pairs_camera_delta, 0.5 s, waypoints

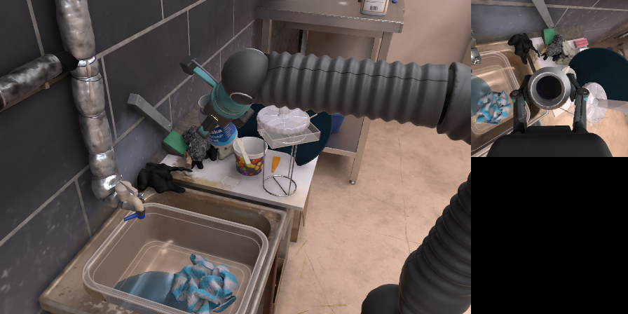R -44 -76 793, -27 18 95, 59 -74 31, 59. Camera 1261, 2 -83 -56

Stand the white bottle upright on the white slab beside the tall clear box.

position x=+80 y=-165 z=+46 rotation rx=-19.6 ry=-14.4 rz=+5.1 grip=-10
